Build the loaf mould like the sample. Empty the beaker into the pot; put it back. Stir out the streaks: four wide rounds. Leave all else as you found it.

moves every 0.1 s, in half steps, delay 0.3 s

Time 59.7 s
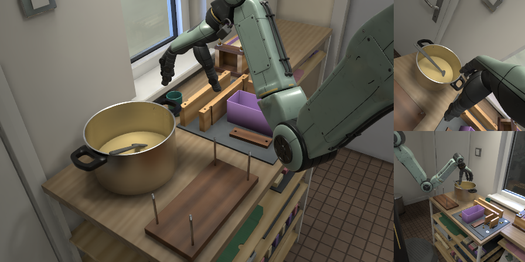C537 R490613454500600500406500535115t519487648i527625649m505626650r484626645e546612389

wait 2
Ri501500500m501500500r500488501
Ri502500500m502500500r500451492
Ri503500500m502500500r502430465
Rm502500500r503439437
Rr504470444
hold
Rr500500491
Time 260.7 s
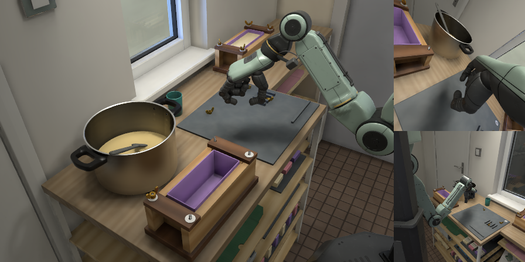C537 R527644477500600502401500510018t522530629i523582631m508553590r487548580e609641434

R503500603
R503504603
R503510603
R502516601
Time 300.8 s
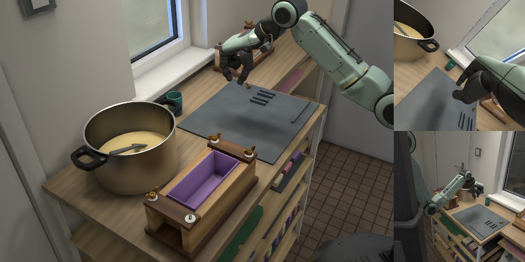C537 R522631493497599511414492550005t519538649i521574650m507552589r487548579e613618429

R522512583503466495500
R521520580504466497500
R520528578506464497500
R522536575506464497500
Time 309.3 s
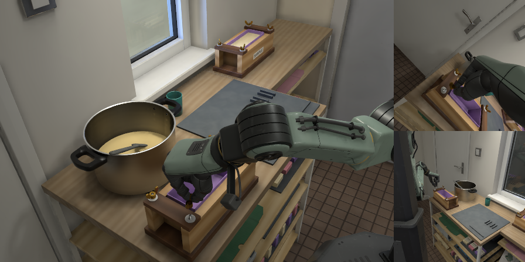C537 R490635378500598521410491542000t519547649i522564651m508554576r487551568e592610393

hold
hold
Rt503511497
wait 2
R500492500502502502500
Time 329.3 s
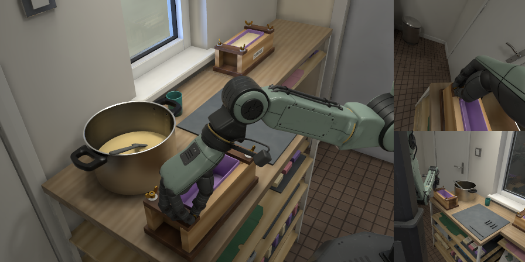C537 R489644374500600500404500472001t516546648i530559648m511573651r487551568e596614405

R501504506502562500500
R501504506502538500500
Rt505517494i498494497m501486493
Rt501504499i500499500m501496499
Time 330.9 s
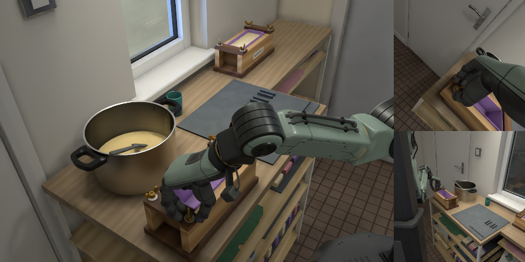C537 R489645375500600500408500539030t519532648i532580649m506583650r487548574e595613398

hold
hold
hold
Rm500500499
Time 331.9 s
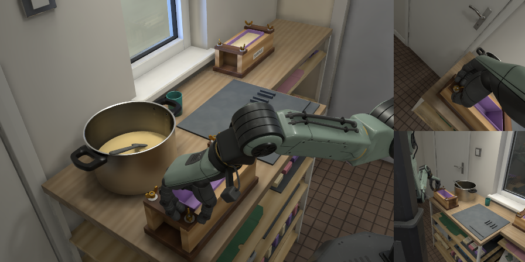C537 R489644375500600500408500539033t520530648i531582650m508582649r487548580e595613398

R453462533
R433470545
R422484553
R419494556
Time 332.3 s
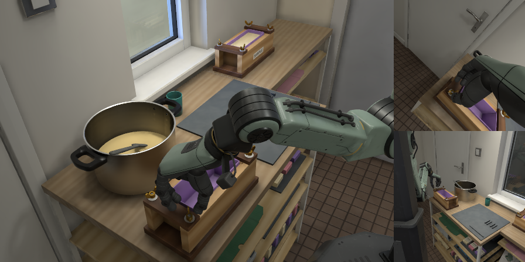C537 R487637377500600500408500539033t520530648i531582650m508582649r487548580e591611398

R422498553
R431500547
R450504536
R468510522
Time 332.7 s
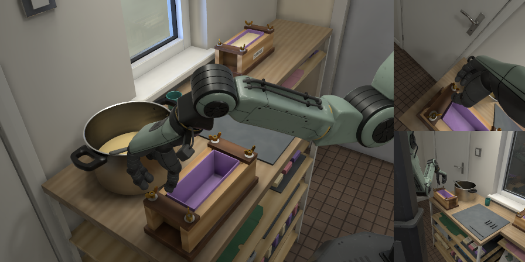C537 R471633388501600500408501539033t520530648i531582650m508582649r487548580e578604400

R484514511
R494514503
hold
hold
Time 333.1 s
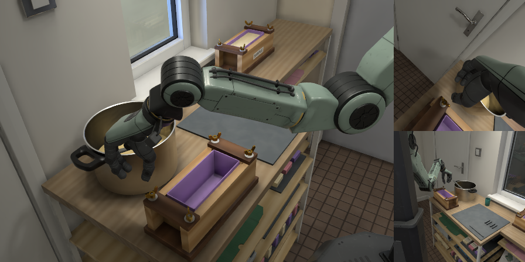C537 R459634396501600500408501539033t520530648i531582650m508582649r487548580e570599403

hold
hold
hold
R500506500
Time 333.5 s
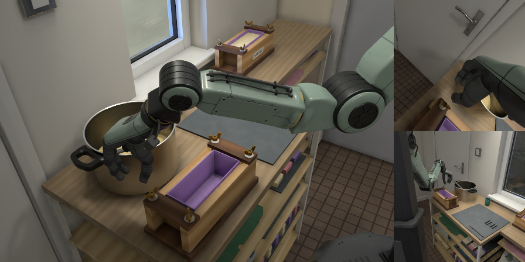C537 R458636396500600500408500539033t520530648i531582650m508582649r487548580e570599403

R500510500
R500512500
R500512498
R500516498
R500522500
R500522500
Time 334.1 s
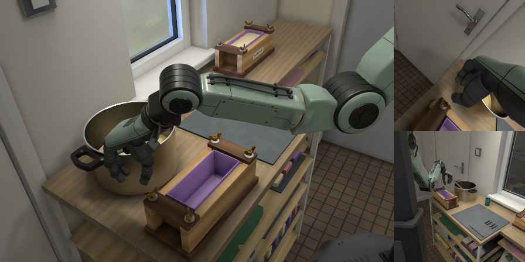C537 R458638396500600500408500539033t520530648i531582650m508582649r487548580e570599403

R502516502500498500500
R513510504500492500500
R523504506500484500500
R529500501500480500500
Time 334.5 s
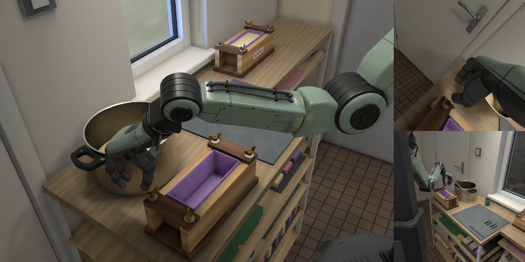C537 R458642396500600500408500539033t520530648i531582650m508582649r487548580e571599403

R529500491500480500500
R526504477500480500500t499497501
R518502466500480500500t500496501
R503500463500480500500t501496501
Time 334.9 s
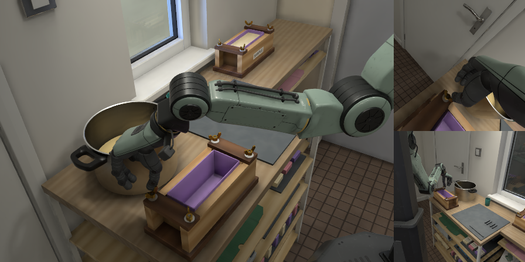C537 R462643397500600500404500529030t520533648i531582650m508582649r487548580e576603405

R491500465500480500500t502496501
R482500471500480500500
R473498476498480500500
R470498489498480500500t504502500
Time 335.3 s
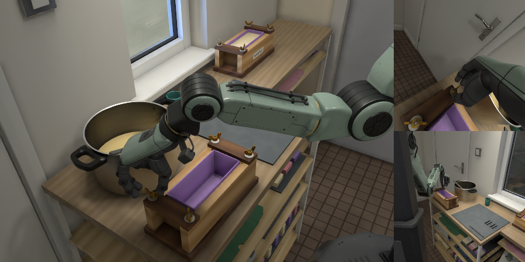C537 R466644391500600500401500514033t517530649i531582650m508582649r487548580e579605405

R468498502500480500500t503504500
R474500513500482500500t502506499
R482500522498482500500t500507499
R495500527498480500500t498507499
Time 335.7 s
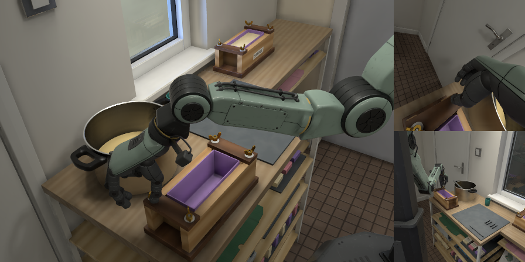C537 R461643386500600500400500498038t519525650i531582650m508582649r487548580e574602404

R506498531500480502500t497506499
R517500527500480502500t495503499
R528502517500480500500
R535504504500480498500t495497500
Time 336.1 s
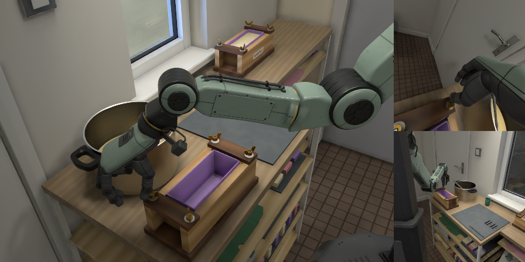C537 R457643389501600500401501483033t524530649i531582650m508582649r487548580e570599408

R535504493500480498500t497494501
R531502480500480500500t498493501
R523502469500480500500t500493501
R510500466500480498500t502494501
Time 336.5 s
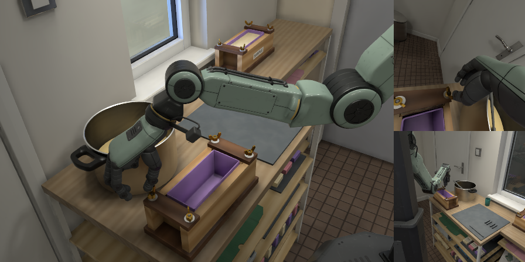C537 R462643393500600500405500469026t519537647i531582650m508582649r487548580e573602411

R497500464500480498500t504496501
R486500468498480500500t505499501
R477500476498480500500t505502500
R472498489500480500500t504504500
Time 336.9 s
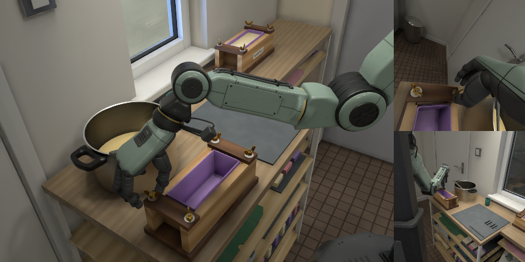C537 R467644387500600500411500454034t515529648i531582650m508582649r487548580e575603410

R472498501500480500500t503506499
R476498515500480500500t500507499
R482498524500480502500t497507499
R493498530498480502500t496506499
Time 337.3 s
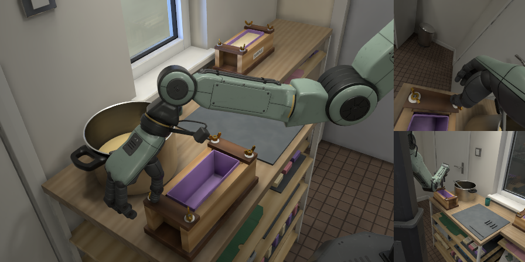C537 R462644382500600500420501441039t521524650i531582650m508582649r487548580e568598409

R506502531498480500500t494503499
R518502529500480500500t494499500
R528502521500480500500t495496501
R534502510500480498500t497494501
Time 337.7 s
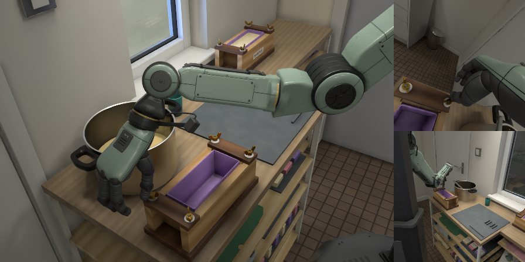C537 R459643385500600500430500429030t524533648i531582650m508582649r487548580e563593412

R538502497500480498500t499493501
R534502484500480500500t500494501
R525502473500480500500t502495501
R512500467502480498500t504497501
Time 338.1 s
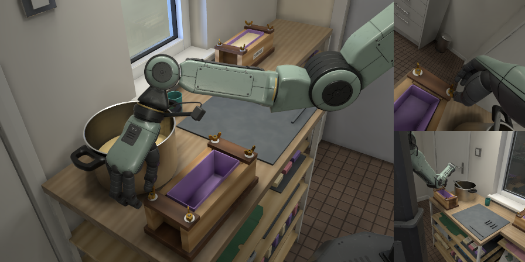C537 R464643389500600500441500419028t517535648i531582650m508582649r487548580e563594415

R502500465500482498500t505500500
R490498469500482500500t505502500
R481498477500480500500t504505499
R473498489500480500500t502507499
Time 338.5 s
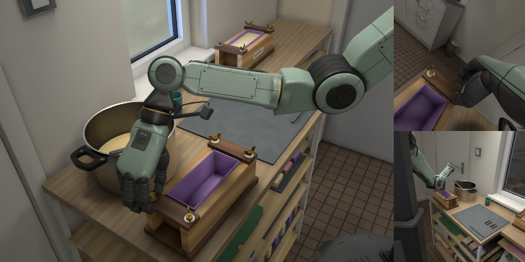C537 R469644385500600500455500411037t515526649i531582650m508582649r487548580e564594414

R470500502500480500500t500508499
R474500515498480500500t496507499
R480498524498480500500t495506499
R492498532500480502500t494502500
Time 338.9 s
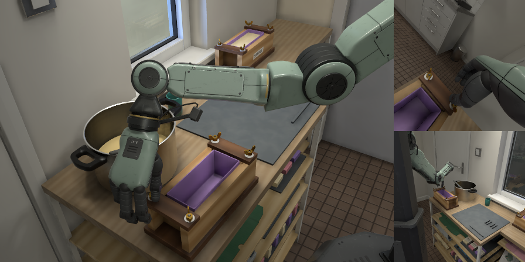C537 R466644379501600500468501405037t524526649i531582650m508582649r487548580e557586412

R502500534500482502500t494499500
R516502532500488500500t495496501
R525500526t497494501
R531502515t499492501
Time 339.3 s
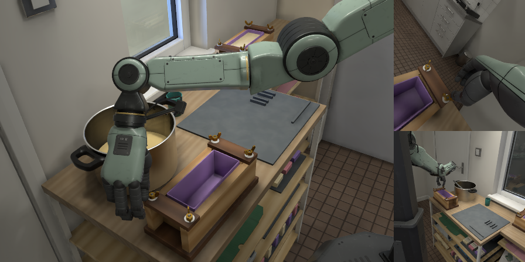C537 R463643383500600500484500401027t522536648i531582650m508582649r487548580e548574414

R533502502t501492501
R526502489t503493501
R519502480t505496501
R511500484t506499501
